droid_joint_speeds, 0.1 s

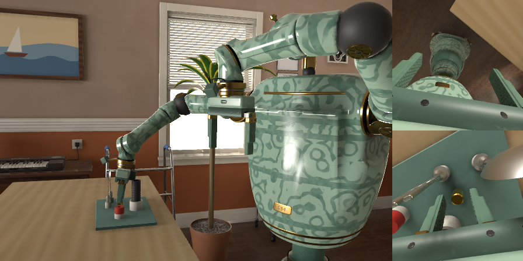R joints 2 93 -30 93 100 -60 59, 347 -594 44, 12 -10 -99, -59 -81 1, 40. L joints 124 10 -97 105 148 -99 121, 348 -19 316, 0 0 -100, 0 -100 0, 110. Torso joints 383. Base. Camera 914 530 432, -64 -76 -10, -77 64 2

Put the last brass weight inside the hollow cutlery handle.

[0.01, -0.02, 0.02, 0.00, -0.01, -0.04, 0.07, 0.64, 0.00, 0.00, 0.00, 0.00, 0.00, 0.00, 0.00, 0.00, 0.000, 0.000, 0.000, 0.00]
